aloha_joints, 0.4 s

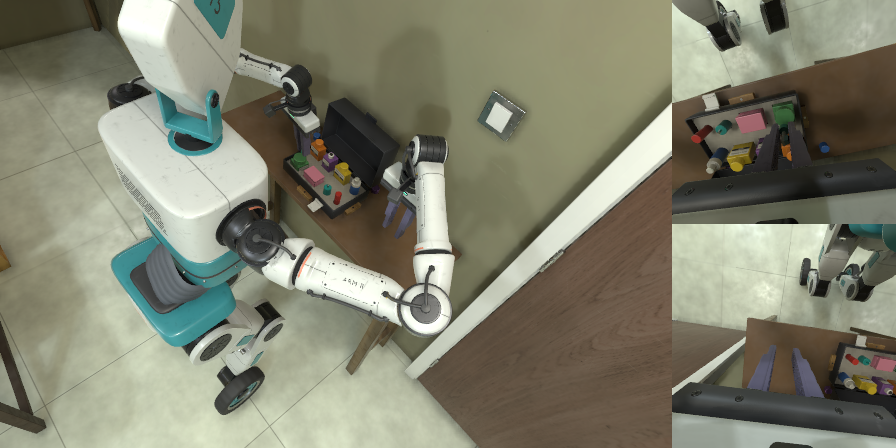R joints 111 71 -87 115 -73 108 -131, 368 -334 197, 0 0 -100, 4 100 0, 30. L joints 83 26 -75 109 78 -100 71, 441 67 97, 16 -3 -99, 15 99 0, 17. Torso joints 291. Base. Camera -204 -559 980, 48 33 -81, 71 -69 14
[1.447, 0.456, -1.310, 1.895, 1.369, -1.745, 1.235, 0.13, 1.937, 1.243, -1.512, 2.014, -1.281, 1.882, -2.278, 0.23, 0.291, 0.000, 0.000, 0.000]

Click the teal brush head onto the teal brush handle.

[1.499, 0.161, -1.349, 1.728, 1.365, -1.764, 1.433, 0.00, 1.941, 1.242, -1.510, 2.013, -1.278, 1.885, -2.278, 0.23, 0.289, 0.000, 0.000, 0.000]
